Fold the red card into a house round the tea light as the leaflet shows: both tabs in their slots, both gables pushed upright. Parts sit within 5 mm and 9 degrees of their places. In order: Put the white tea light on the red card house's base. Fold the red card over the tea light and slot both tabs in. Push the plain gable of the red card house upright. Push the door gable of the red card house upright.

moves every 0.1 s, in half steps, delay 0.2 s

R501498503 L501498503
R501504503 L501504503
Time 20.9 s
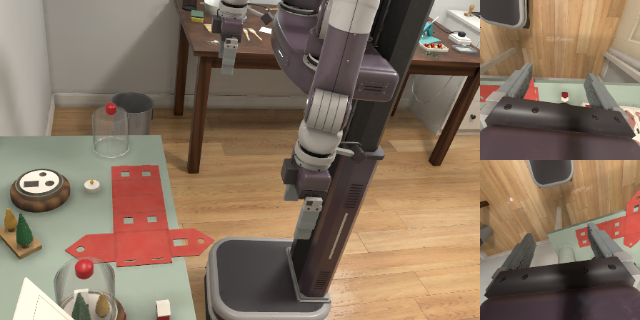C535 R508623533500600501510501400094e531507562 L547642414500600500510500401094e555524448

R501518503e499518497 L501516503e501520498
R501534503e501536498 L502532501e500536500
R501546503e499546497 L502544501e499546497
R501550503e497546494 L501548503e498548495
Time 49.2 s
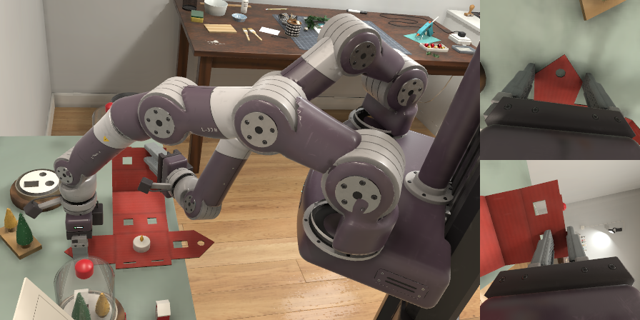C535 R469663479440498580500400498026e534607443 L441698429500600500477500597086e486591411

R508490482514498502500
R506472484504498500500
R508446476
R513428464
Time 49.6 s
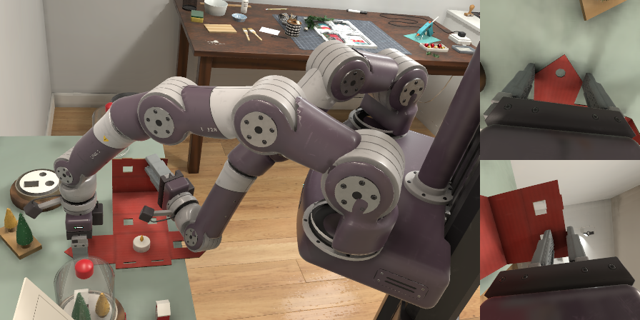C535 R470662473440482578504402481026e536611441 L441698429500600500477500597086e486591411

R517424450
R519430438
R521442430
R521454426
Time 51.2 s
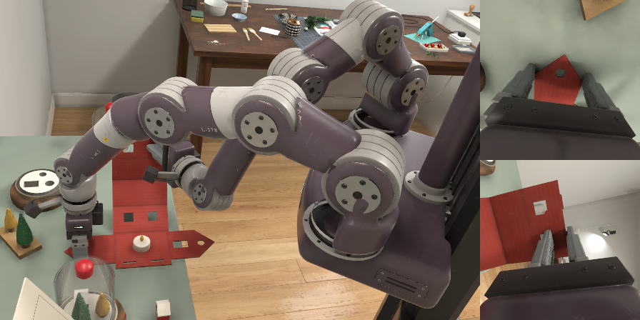C535 R470648475438510578498401510026e537583444 L441698429500600500477500597086e486591411

R498510518492502498500
hold
hold
hold
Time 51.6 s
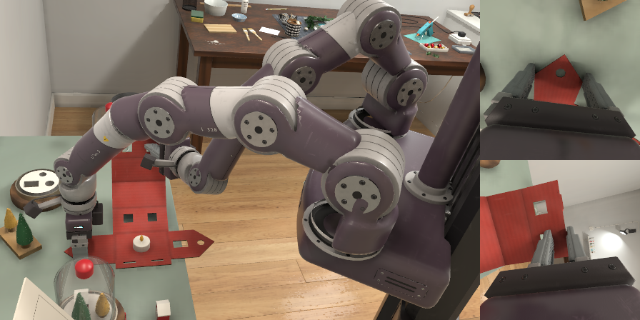C535 R468652481439518577495402519026e536582448 L441698429500600500477500597086e486591411

hold
R502500502
hold
R502500504500502500500
hold
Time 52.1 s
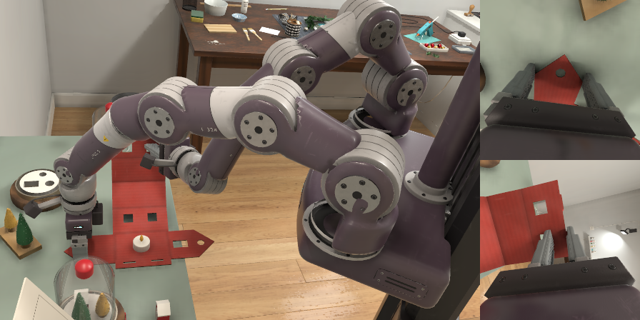C535 R468653481439518577495402519026e536582448 L441698429500600500477500597086e486591411

R502498502
hold
hold
R502498500500500500516
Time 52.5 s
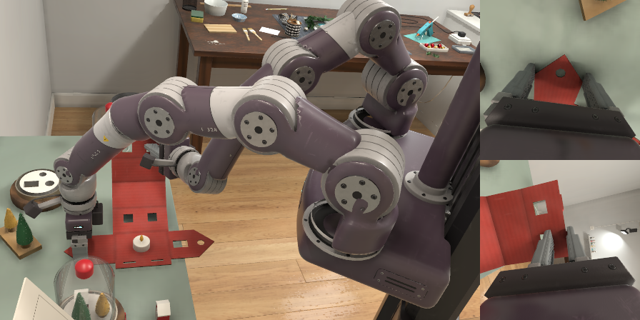C535 R468653482439518577495402519026e536582448 L441698429500600500477500597086e486591411

hold
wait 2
R504498500
R510496490
R520496482494498502500
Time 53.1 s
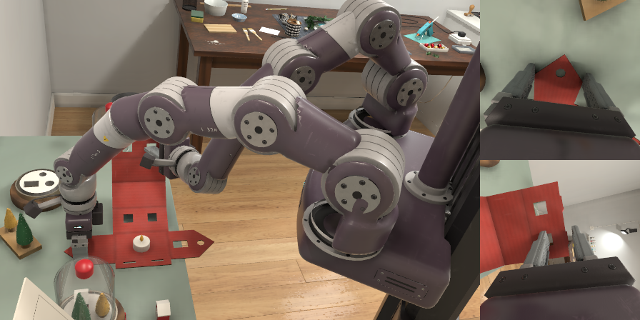C535 R468653482439518577495402519042e536582448 L441698429500600500477500597086e486591411

R530498481484492506500
R536502487472486507505
R540506499460480509500
R538510511452476513500
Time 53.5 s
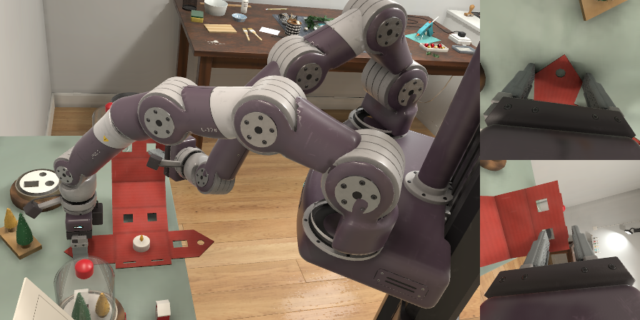C535 R473652478435523573497404528042e541576447 L441698429500600500476500597086e486591411

R536512517448474513500
R532512517448472513500
R524510516448472513500
R516510518446472513505
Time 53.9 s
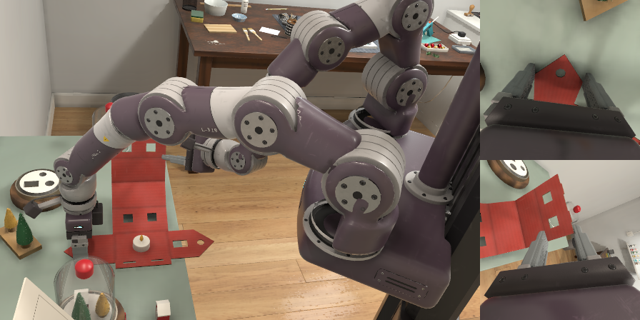C535 R481654479421538548497420560047e551567459 L441698429500600500476500597086e486591411

R510508518446472513500
R508506518448472513500
R508504516450474511500
R508502514454476511500
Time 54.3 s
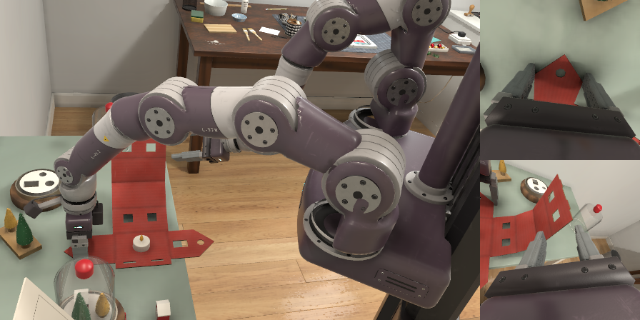C535 R484656483410542514490449585052e554566475 L441698429500600500476500597086e486591411

R506500512466480509500
R506500508478488506500
R502498504490494504500
hold
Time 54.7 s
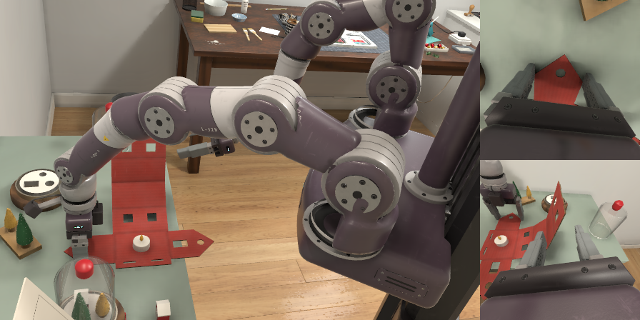C535 R485657485407535488478475594052e554570487 L441698429500600500476500597086e486591411

hold
hold
hold
Re450488519
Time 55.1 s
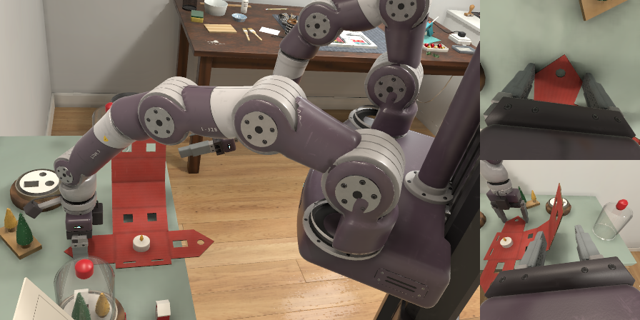C535 R485657486407534486477477595052e554571488 L441698429500600500476500597086e486591411

R500498498
hold
hold
hold
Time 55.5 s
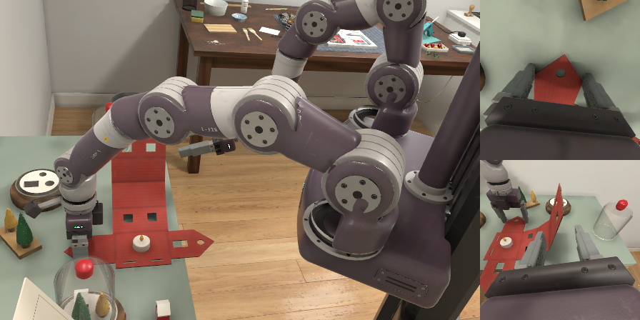C535 R485657486407534486477477595052e552570488 L441698429500600500476500597086e486591411

R494502498
R484508494e480510498
R468514489e462516495
R458518483500502500500e454520491
